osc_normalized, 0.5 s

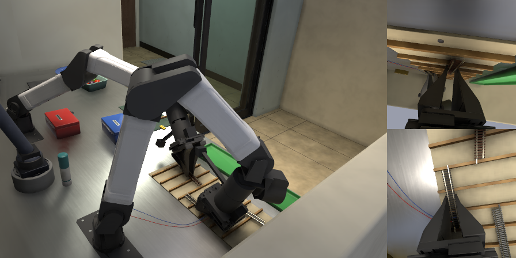R 288 -353 18, -1 39 -92, 100 2 0, 15. L 352 -232 19, -9 -68 -73, 99 -14 0, 15. Camera -152 -764 574, 60 63 -49, 75 -66 7

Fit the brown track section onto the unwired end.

[0.099, 0.162, 0.360, -0.011, 0.017, 0.001, 0.73, -0.105, 0.163, 0.316, 0.009, 0.006, 0.093, 0.72]
